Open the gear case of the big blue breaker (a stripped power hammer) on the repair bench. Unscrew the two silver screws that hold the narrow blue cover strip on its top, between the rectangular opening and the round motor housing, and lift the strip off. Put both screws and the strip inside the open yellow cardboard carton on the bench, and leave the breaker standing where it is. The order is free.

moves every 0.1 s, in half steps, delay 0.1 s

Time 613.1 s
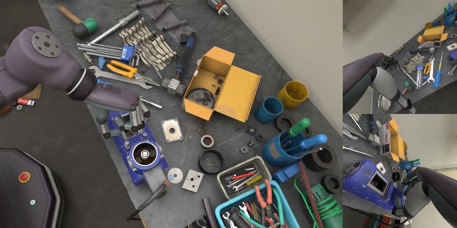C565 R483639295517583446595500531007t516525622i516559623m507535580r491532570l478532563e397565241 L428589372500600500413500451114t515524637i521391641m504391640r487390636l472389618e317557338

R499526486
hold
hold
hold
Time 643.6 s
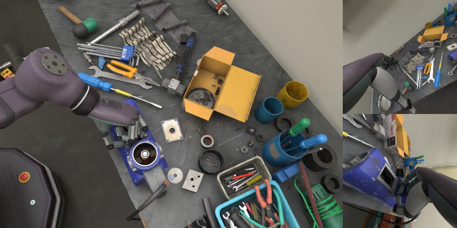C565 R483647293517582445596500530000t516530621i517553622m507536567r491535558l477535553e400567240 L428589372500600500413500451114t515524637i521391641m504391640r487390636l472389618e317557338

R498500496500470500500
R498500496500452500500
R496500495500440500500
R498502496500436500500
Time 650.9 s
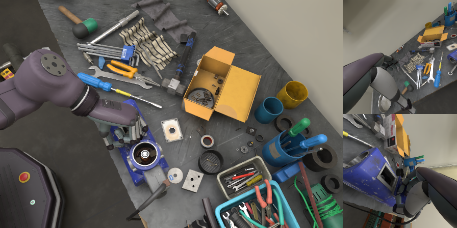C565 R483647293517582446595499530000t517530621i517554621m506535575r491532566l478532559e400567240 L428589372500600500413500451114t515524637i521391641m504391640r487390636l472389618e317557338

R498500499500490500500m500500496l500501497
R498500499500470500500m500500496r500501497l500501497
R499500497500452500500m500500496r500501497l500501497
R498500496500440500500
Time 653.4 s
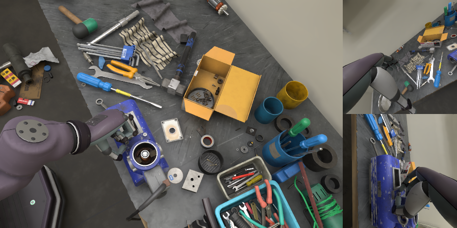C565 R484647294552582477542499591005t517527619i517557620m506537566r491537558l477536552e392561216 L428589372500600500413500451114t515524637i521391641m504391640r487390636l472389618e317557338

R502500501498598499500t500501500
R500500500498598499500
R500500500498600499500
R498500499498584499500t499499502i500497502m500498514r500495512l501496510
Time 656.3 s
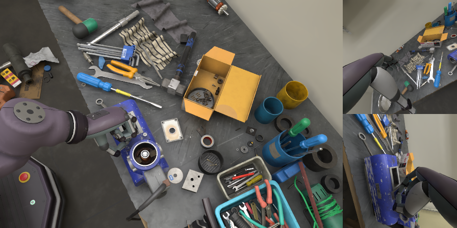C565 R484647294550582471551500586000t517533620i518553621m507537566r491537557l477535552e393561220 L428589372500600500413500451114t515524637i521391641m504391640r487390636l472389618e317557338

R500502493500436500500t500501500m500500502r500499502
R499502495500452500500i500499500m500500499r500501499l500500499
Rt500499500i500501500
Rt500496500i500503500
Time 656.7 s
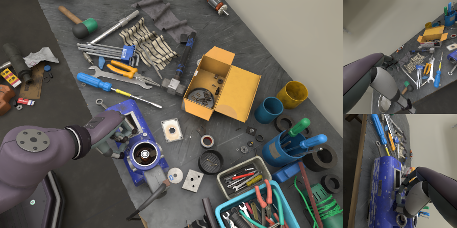C565 R484647295557582489520499598000t517533619i517554621m507537567r491536558l477535553e392561213 L428589372500600500413500451114t515524637i521391641m504391640r487390636l472389618e317557338

Ri500503500
R499500497t500496501
Ri500503501
Rt500498501
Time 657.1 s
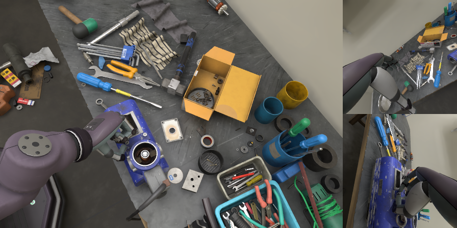C565 R484647294557582490519499598002t517529619i517555620m507537566r491537558l477535552e392561213 L428589372500600500413500451114t515524637i521391641m504391640r487390636l472389618e317557338

R500500500500504500500
R501500503500530500500i500503502
R502500504500558500500t500499501
R502500504500582500500t500499501
R502500504500594500500
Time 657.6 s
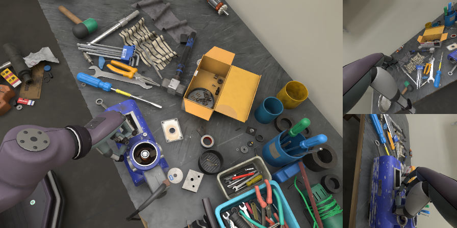C565 R484647294554582480536499593004t517527620i518557620m507537566r491537558l477535552e393561217 L428589371500600500413500451114t515524637i521391641m504391640r487390636l472389618e317557338

R501500503500598500500e525512587
R499500502500598500500
R500500500498598499500i499502502
R500500500497594501500t500504501i499499503m500498514r500496512l500497510
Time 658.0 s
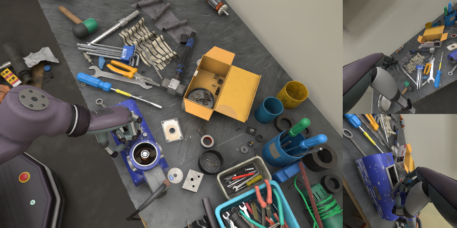C565 R484647294536583457578499563005t517527621i518557621m507537566r491537558l477535552e397563230 L428589372500600500413500451114t515524637i521391641m504391640r487390636l472389618e317557338

R498500499497570501500i499498502
Rt500500501i500497502l500498508
Rt500498500i500496501
hold
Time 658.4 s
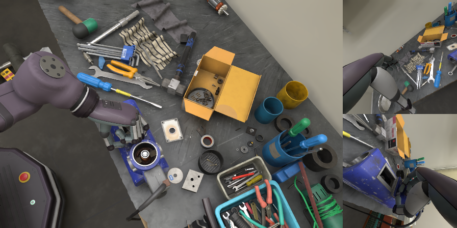C565 R483647293518582446595500531002t516528622i517556623m507535580r491533570l478532562e400566240 L428589372500600500413500451114t515524637i521391641m504391640r487390636l472389618e317557338

Ri500495500
Ri501495500
Rt500501500i500499500
R498504496t501504499i501497498m500500499r500500499l500500499
Rt501508497i501494496m500500496r500500496l500500497
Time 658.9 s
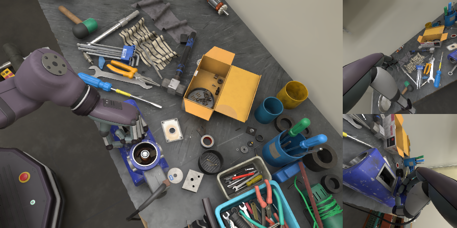C565 R483646293517582446595500530002t516527622i517553623m507535580r491533570l478531563e400567240 L428589372500600500413500451114t515524637i521391641m504391640r487390636l472389618e317557338

R498504496500500500500t501509496i502491495
Rm500500496r500500496l500501497
R498502499500498500500t501508497m500500496r500501496l500501497
R498502499500480500500m500500496l500501497
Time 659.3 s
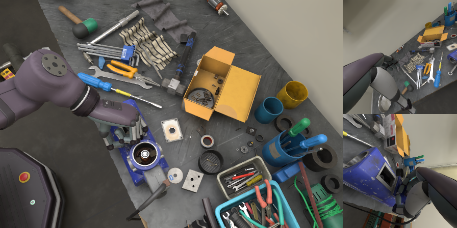C565 R483647293517582446595499530000t517530621i518553622m507535575r491533565l478532559e400567240 L428589372500600500413500451114t515524637i521391641m504391640r487390636l472389618e317557338

R497502498500460500500i501491496m500500496r500501497l500501497
R497502498500444500500m500500496r500501497l500501497
R497502498500436500500
R498502496500434500500m500501497r500501497l500501497
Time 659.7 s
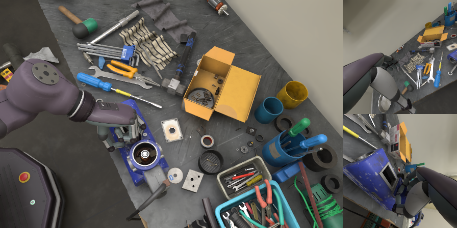C565 R483647293528582450588500548000t518530621i517553622m507535570r491534561l478533555e398565235 L428589372500600500413500451114t515524637i521391641m504391640r487390636l472389618e317557338

R498502496500434500500
R496504495500434500500
R497504494500434500500t499507498m500502498r500501499l499501499
R497504494500432500500
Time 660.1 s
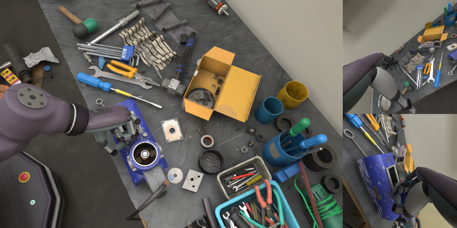C565 R484647294544582463565500576000t519530620i517553622m507536567r491535558l478534552e395562225 L428589372500600500413500451114t515524637i521391641m504391640r487390636l472389618e317557338

R499504495500432500500
R497502494500432500500t500505499
R497502494500436500500t500504499i501494497
R497502494500454500500t500502499i500498499
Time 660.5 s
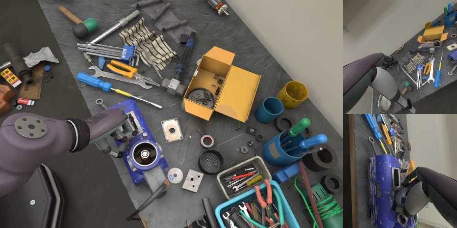C565 R484647295555582483530500595000t518532620i517552622m507538566r491536558l477535552e392561216 L428589372500600500413500451114t515524637i521391641m504391640r487390636l472389618e317557338

Rt500499500i500501500
Rt500496501i500503500
Rt499494500i499504500
hold
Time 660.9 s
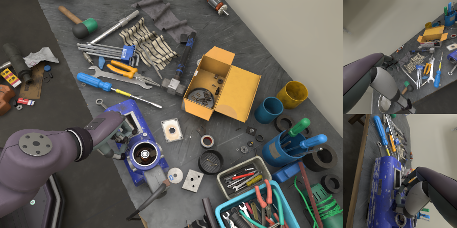C565 R484647294557582489520500598002t517530619i517555621m507538566r491536558l477535552e391561214 L428589372500600500413500451114t515524637i521391641m504391640r487390636l472389618e317557338

R498502499500498500500
Ri499503501
R497500501500504500500t500500501
R498500503500528500500i499503502
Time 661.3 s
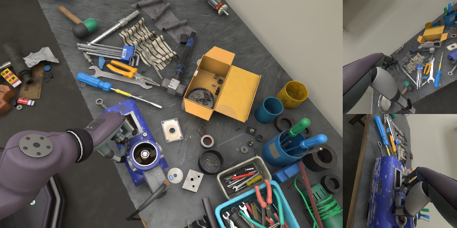C565 R484647294557582489519500598005t517527619i517556620m507538566r491536558l477535552e391561214 L428589371500600500413500451114t515524637i521391641m504391640r487390636l472389618e317557338

R500500504500558500500
R501500505500582500500
R502500504500594500500t501501500i499503503
R501500503500598500500
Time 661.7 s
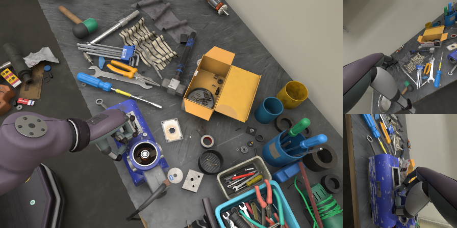C565 R484647294550582474547499588006t516527620i517557621m507538566r491536558l477535552e392561217 L428589372500600500413500451114t515524637i521391641m504391640r487390636l472389618e317557338

R500500500498598499500t501501499
R500502500498600499500
R498502499498594499500t500504501i500497502m500497514r500496513l501496511
R498502499498570499500i500496501
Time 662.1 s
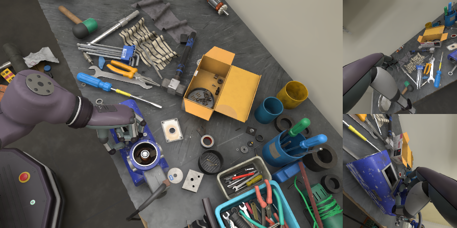C565 R484647293527583450589499546004t517528620i516557622m507536569r491534561l477534554e398565234 L428589372500600500413500451114t515524637i521391641m504391640r487390636l472389618e317557338

Rt499498502
Rt500501499i500498498r500500501l500500501
Rt500506498i501494497m500501497r500501497l500501497
Rt501510497i502492496m500500496r500500496
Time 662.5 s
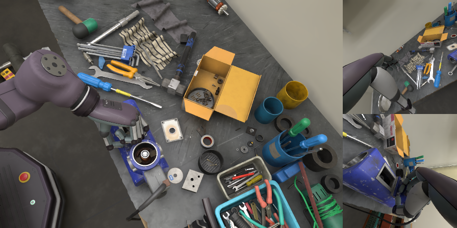C565 R483647293518582446595499530000t516529621i517554621m507535578r491532569l478532561e400567240 L428589372500600500413500451114t515524637i521391641m504391640r487390636l472389618e317557338

Rm500500496r500500496l500501497
Rt501509497i501493497m500500496r500501496l500501497
R499502497499496502500m500500496r500501496l500501497
R498502499499480502500m500500496r500501497l500501497
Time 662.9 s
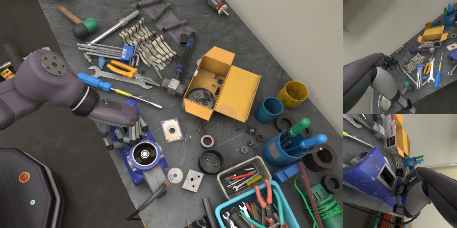C565 R483647293518582446595499530000t516530621i517553621m507535573r491533564l478533557e400567240 L428589372500600500413500451114t515524637i521391641m504391640r487390636l472389618e317557338

R498502496500460500500m500500496r500501497l500501497
R498502496500444500500m500500496r500501497l500501497
R498502496500438500500
R498502496500434500500m500501498r500501497l500501498
